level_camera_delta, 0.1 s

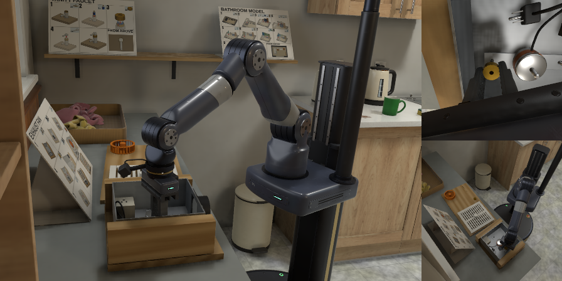R -102 509 914, 0 100 0, -56 0 83, 25. Base. Camera 593, 2 31 95, 100 -6 0

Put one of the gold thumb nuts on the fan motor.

R500510500500500500476 B500500500
